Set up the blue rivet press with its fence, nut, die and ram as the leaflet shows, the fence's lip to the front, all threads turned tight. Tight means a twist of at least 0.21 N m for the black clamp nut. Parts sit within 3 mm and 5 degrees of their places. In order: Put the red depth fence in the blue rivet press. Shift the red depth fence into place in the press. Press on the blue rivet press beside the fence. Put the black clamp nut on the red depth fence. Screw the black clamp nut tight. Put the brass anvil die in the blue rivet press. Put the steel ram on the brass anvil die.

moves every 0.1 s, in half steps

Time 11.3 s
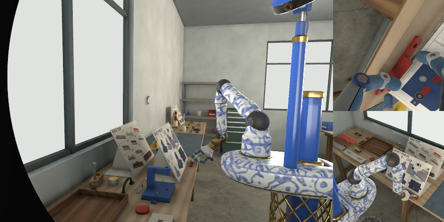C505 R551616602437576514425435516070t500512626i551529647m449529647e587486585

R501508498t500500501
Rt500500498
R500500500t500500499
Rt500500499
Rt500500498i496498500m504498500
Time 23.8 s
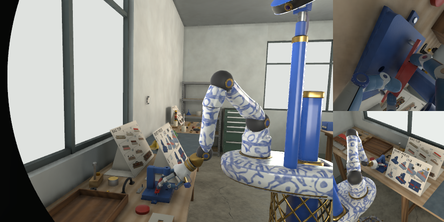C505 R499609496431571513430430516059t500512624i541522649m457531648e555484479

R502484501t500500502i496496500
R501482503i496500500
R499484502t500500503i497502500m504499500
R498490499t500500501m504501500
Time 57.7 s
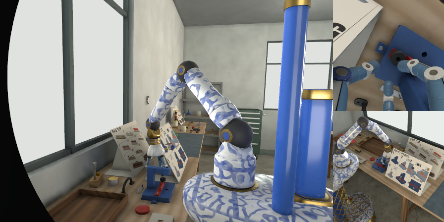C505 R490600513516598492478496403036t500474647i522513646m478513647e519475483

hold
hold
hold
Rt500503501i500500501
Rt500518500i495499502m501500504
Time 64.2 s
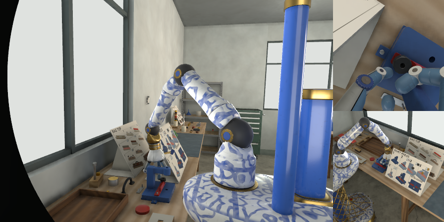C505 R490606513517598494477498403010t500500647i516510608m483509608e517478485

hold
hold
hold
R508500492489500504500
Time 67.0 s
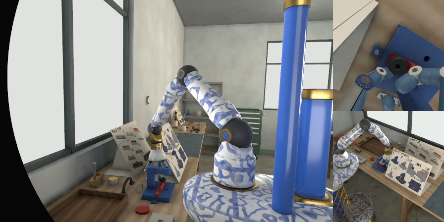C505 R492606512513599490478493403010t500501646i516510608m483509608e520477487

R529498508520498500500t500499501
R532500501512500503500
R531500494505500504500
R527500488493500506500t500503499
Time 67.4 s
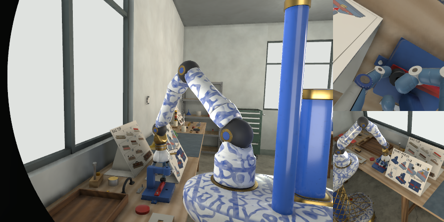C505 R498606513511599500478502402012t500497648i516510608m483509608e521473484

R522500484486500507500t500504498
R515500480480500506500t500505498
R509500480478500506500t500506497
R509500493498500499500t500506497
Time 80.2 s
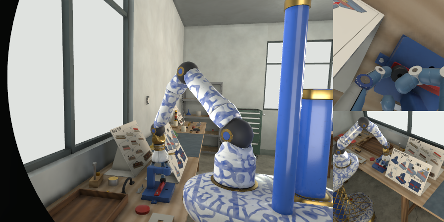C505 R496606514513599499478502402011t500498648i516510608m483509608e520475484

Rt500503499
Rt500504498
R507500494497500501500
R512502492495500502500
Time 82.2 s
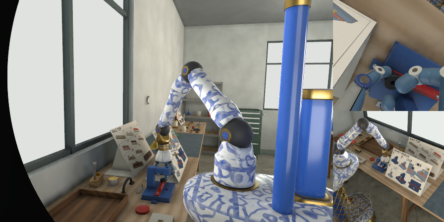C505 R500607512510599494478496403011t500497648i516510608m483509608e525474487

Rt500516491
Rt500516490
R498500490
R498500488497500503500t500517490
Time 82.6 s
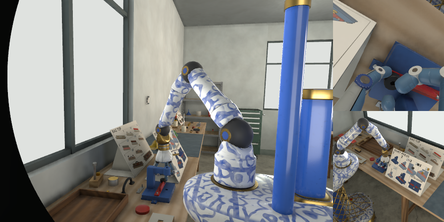C505 R500607512510599494478496403011t500498648i516510608m483509608e525474487

R499500487494500504500t500517490
R495500487492498503500t500517489
R492498488
R490498493497500501500
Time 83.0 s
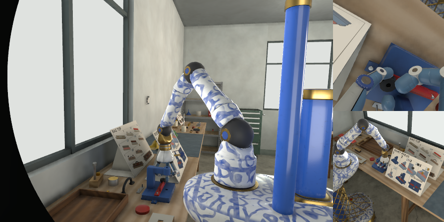C505 R501607510508599489478491403010t500501646i516510608m483509608e527474488

hold
hold
Rt500511492
Rt500510493
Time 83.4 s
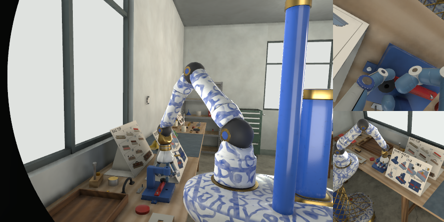C505 R501607510509599489477491403012t500504645i516510608m483509608e527475488

Rt500509494
R486496498
R486496496498500504500t500508494
R487496494494500504500t500507495e504500502
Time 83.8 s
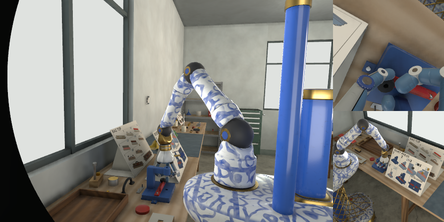C505 R501607509508599488477490403012t500503645i516510608m483509608e527475489

hold
Rt500507496
Rt500506496
R487496499
R489496500t500506496
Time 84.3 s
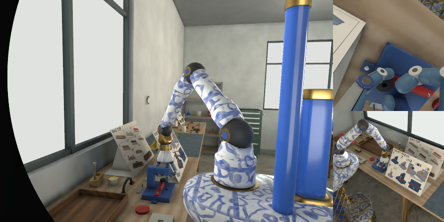C505 R501607509507599486477488403011t500502646i516510608m483509608e527475489

R503496499505500504500t500506496
R516496498508498506500t500505496
R515498500511494496500t500504497
R506500507513492484500t500497502
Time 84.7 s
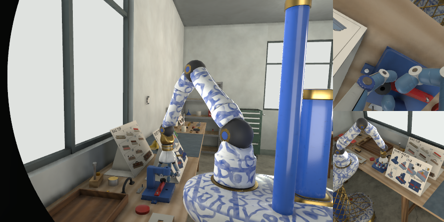C505 R503607509509599492480494402014t500507642i516510608m483509608e528473487

R487502520520490478500t500494504
R471500531525492478500t500494504
R458498527520502489500
R449498517510510502500t500498501
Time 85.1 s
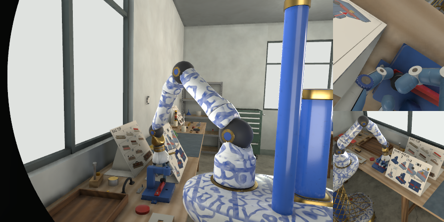C505 R497607515520598506482510402010t500501646i516510608m483509608e515475480

R452500501489510504500
R458500486474506504500
R475500487481504505500
hold
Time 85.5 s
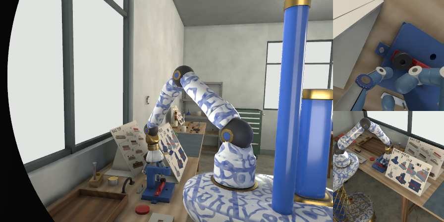C505 R490607513517598494477498403010t500500646i516510608m483509608e515479485

hold
hold
R511498496494498504500
R520498489491498507500
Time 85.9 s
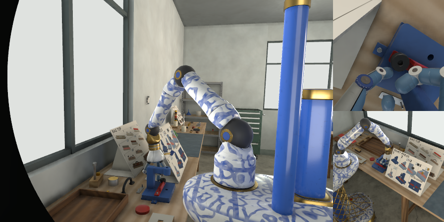C505 R491607512515598491478494403010t500500646i516510608m483509608e517479486

R519498495496500505500
R513500501504500502500
R514500502507500499500
R515500500507500499500
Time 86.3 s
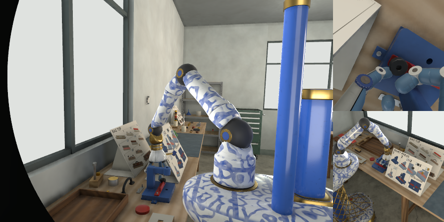C505 R492607512513599493478496403010t500499647i516510608m483509608e519477486

R513500499
Rt500502500
Rt500503499
hold
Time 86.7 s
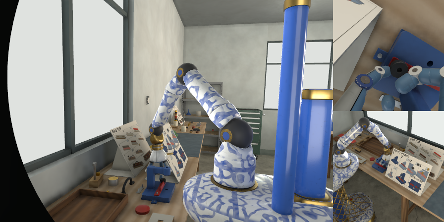C505 R493606513513599495478498402011t500497648i516510608m483509608e519476485

Rt500505498
hold
R512502497500500500500t500505497
R516502498502500501500t500506497
R519502495502500501500
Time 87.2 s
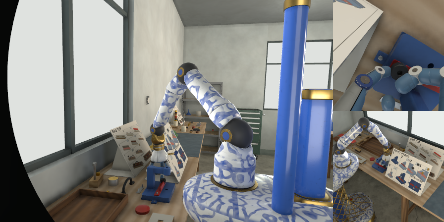C505 R495607513512599496478499402011t500497648i516510608m483509608e520476485

R518500493t500507496
R512502492500500500500t500508496
R505502493t500509495
Rt500510495
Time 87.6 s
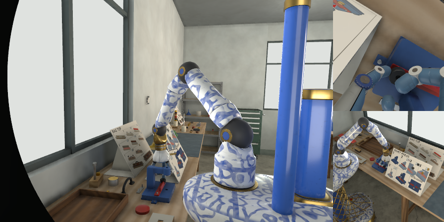C505 R497607513511599497478499402012t500497649i516510608m483509608e521475485

Rt500511494
hold
R506500492500500500500t500512493
R510500491
R511500490497500501500t500512493
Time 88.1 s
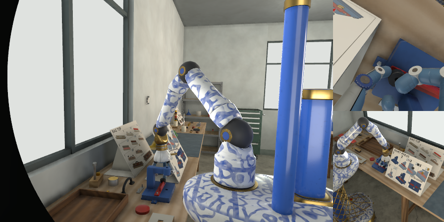C505 R498607513511599497478499402011t500497648i516510608m483509608e521474485

R507500488495500502500t500513492
R503500488
Rt500514492
Rt500514492
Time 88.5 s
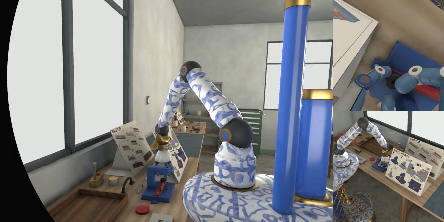C505 R499607512510599495478497403011t500497648i516510608m483509608e523474485

Rt500515491
hold
hold
Rt500515490
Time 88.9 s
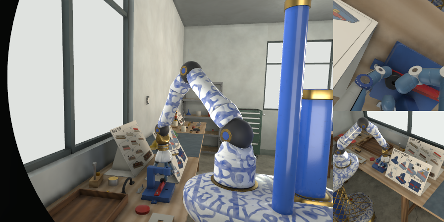C505 R499607512510599495478497403011t500498648i516510608m483509608e523474485

Rt500516490
R498500490497500503500
R501500487t500516490
R500500485494500504500
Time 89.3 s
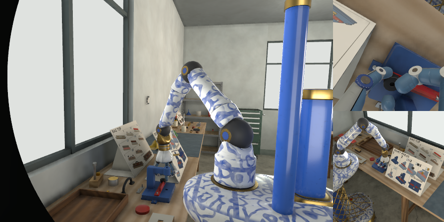C505 R500607512509599493478496403010t500499647i516510608m483509608e524474486

R496498483489500504500
Rt500515490
hold
Rt500515490
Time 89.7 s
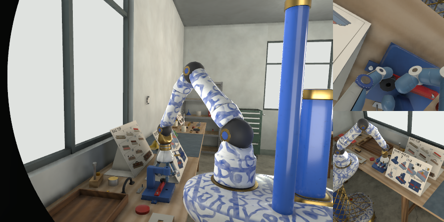C505 R501607510508599489477491403010t500500647i516510608m483509608e526474488

hold
hold
R491498492497500501500t500515490
R489498491
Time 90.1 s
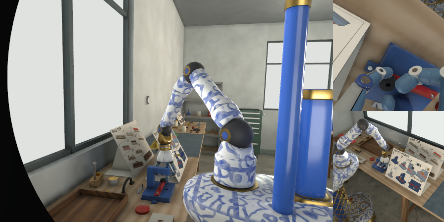C505 R501607510508599489477491403010t500500647i516510608m483509608e527474488

R489498491495498502500
R488498488492498503500t500516490
hold
hold
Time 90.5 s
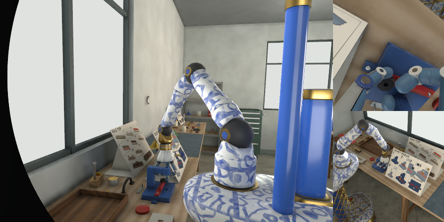C505 R501607509507599485478487403010t500500647i516510608m483509608e528475489

hold
hold
hold
R484498491495500502500t500515490
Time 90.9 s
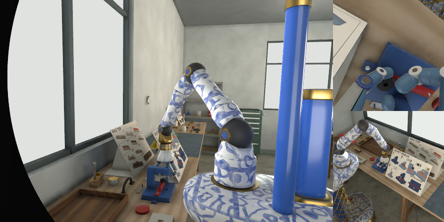C505 R501607509507599485478487403010t500500647i516510608m483509608e528475489

R483498488492500503500
R484498491495500502500
R483498493
hold
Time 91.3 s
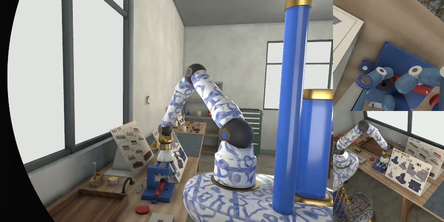C505 R501607508507598481477483404010t500500647i516510608m483509608e529476491

hold
Rt500514490
R483498493
R482498492497500503500
R482498492495500502500
hold
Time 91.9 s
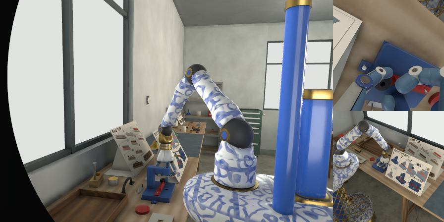C505 R501607508507598479477481405010t500500646i516510608m483509608e529476491

hold
hold
R489498495503498503500
R496496494505498504500
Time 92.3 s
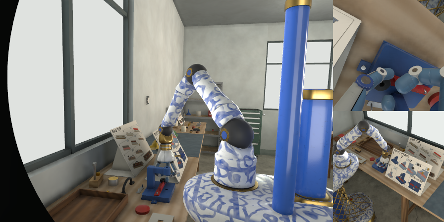C505 R501607507506598480478482404012t500504644i516510608m483509608e530476491

R506490496505500504500
R522484505505500504500t500499501
R530474511t500490507
R526464511t500488508
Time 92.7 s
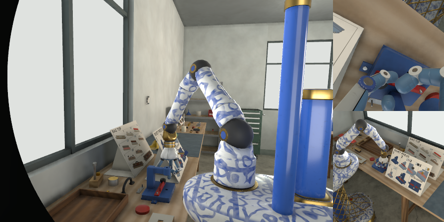C505 R505602508503598483478484404014t500507642i516510608m483509608e534472489

R518468510498500499500t500491506
R510480507
R505490504
hold
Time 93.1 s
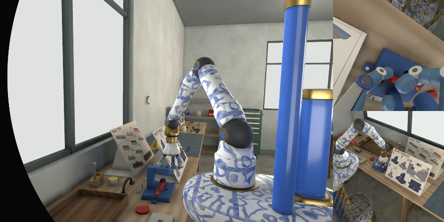C505 R507598510503598482478483404010t500500647i516510608m483509608e537469487

hold
hold
Rt500502498i493496503m507496503
hold
Rt500502498i493496503m507496503
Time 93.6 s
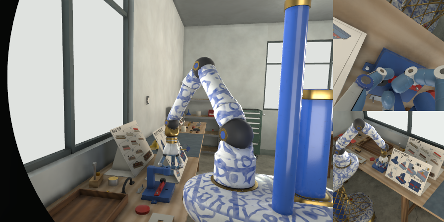C505 R507598510503598482478483404003t500502645i511507611m489506611e537469487

Rt500502498i493496502m507496502
Rt500502497i495497503m505498503
Rt500502497i497498504m503499504
Rt500503497i498499505m502500505
Rt500503496i499500505m501501505
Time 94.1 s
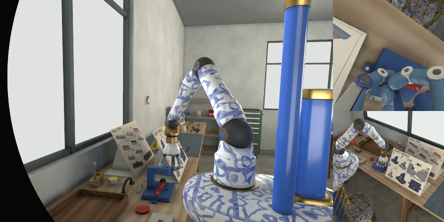C505 R507598510503598482478483404000t500506640i508504620m492504619e537469487

Rt500503496i500500505m501501506
Rt500503496i501501506m500501506
Rt500504496i502501506m499501506
Rt500504495i502501506m498501506
R500498500499502502500t500505495i502501506m497502506
R497490503502508505500i502502506m497502506
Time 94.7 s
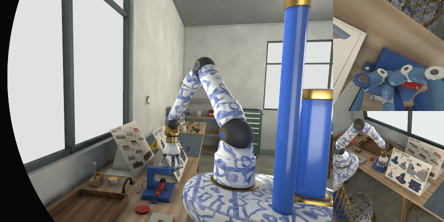C505 R507598510502598482477483404000t500505639i508504625m492504624e538469487

R491476507509514510500t500507494i503502506m497503506
R480456511518528519500t500507494i503503506m497503506
R471438511524542526500i503503506m497503506
R455430513526552531500t500507494m497503506
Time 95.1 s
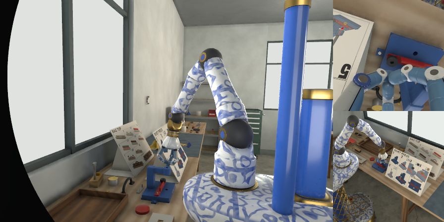C505 R501587513485599499455492411000t500505640i509504626m491504626e543461479

R440434513523556532500i503503506m497503506
R418452508511554529500t500507494m497503506
R401470503500550526500i503503506m497503506
R388484502490544522500t500507494i503503506m497503506
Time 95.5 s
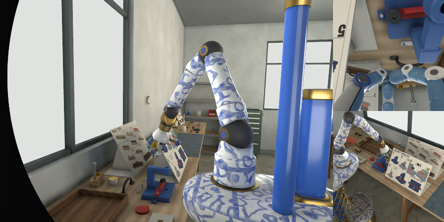C505 R481578515469594515425485435001t500504641i509505627m491505627e541456469

R382496501484540521500i503503506m497503506
R381506507478536521500t500507494i503503506m497503506
R383514513476530520500i504503506m496503506
R385522520473526521500t500507494i504503506m496503506
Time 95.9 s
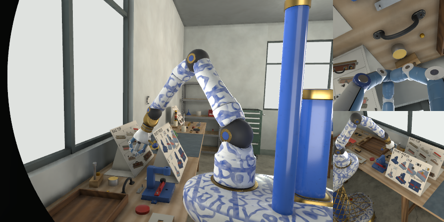C505 R458579517461591511415468458003t500504641i511506630m489506630e528463475

R386528527471524522500i504503506m496502506e455568563
R387532529468522523500t500506494i503502505m497502505e456578566
R389534530468520523500t500504495i503502505m497502505
R404538526473516521500t500504495i503502505m497502505
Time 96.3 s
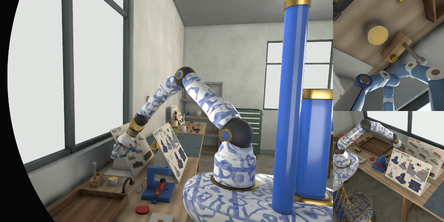C505 R430587523447585497416447485017t500511633i516510638m483510639e518480488

R420542520482512516500t500503495i504502505m496502505
R446540509491506511500t500503495i504502505m496502505
R471534502498502506500t500503495i504502504m495503504
R491518500t500503495i505503504m495503504
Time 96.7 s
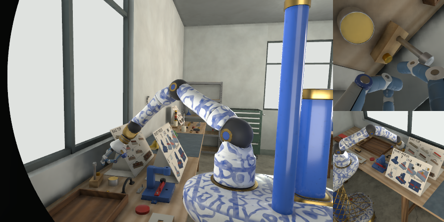C505 R420595525442581495419442493027t500515627i521512644m478513645e512493494

R498506499i504502503
Rt500501498
Rt500500499
R499502502t500499499
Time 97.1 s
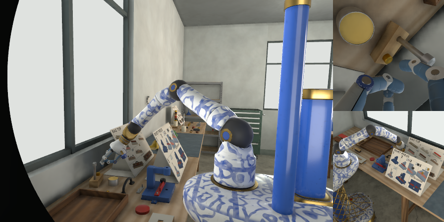C505 R420595525442581495419441492033t500517624i524514646m475514647e512494494

R497508503500498500500
R490518502500496500500
R482532505500494500500t500500499
R474542509500492500500t500500498
